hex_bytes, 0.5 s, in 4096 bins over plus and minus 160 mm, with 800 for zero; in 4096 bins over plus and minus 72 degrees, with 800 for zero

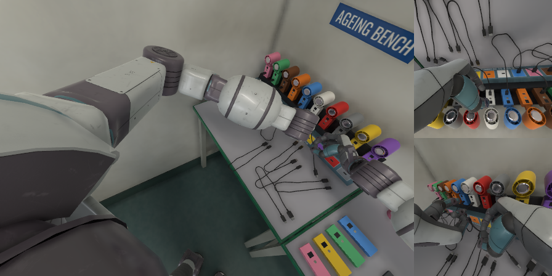R 439 620 396, -48 71 52, 73 0 68, 0, tips 24 43 133, 30 59 133, 9 56 79. L 414 569 497, 62 13 78, -12 -96 25, 12, tips 21 -36 153, 23 -81 155, 9 -55 93. Base. Camera 743, 0 82 57, 100 0 0

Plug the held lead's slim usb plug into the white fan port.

8DA77979079989A834FFF80080080080080080080080080090F82966F8B5AD5525E68800800800800800800800800800800800800
